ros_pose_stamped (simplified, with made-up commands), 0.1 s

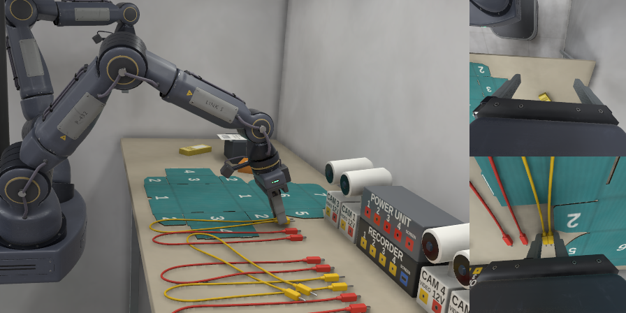R 619 -263 22, 34 0 -94, -2 100 0, 23. L 283 380 219, 0 0 -100, 0 100 0, 110. Base. Camera 234 -1405 466, 22 94 -25, 97 -21 7
right_pose: {position: {x: 0.6190, y: -0.2627, z: 0.0225}, orientation: {x: -0.009, y: 0.985, z: 0.000, w: 0.172}}
right_gripper: {position: 0.0233}
left_pose: {position: {x: 0.2830, y: 0.3800, z: 0.2187}, orientation: {x: 0.000, y: -1.000, z: 0.000, w: 0.001}}
left_gripper: {position: 0.1100}
base: {forward: 0.0000, left: 0.0000, turn_left: 0.000}

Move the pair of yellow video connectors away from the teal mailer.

right_pose: {position: {x: 0.6025, y: -0.2635, z: 0.0644}, orientation: {x: -0.009, y: 0.985, z: 0.000, w: 0.173}}
right_gripper: {position: 0.0206}
left_pose: {position: {x: 0.2826, y: 0.3801, z: 0.2188}, orientation: {x: 0.000, y: -1.000, z: 0.000, w: 0.000}}
base: {forward: -0.0002, left: -0.0001, turn_left: 0.000}
